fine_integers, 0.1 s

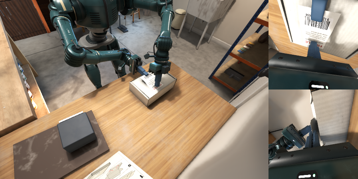R 539 11 91, 100 7 -6, -6 1 -100, 1. L 626 18 88, 28 -22 -94, 3 98 -22, 0. Base. Camera 902 -378 610, -47 41 -78, 60 80 5
53872,1084,9091,-12808,12083,-11233,136,62645,1817,8824,-29,28386,-3180,0,0,0,0

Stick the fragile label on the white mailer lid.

53805,1008,9492,-12803,12093,-11213,1202,62649,1819,7995,-22,28446,-3143,0,11,-6,-1
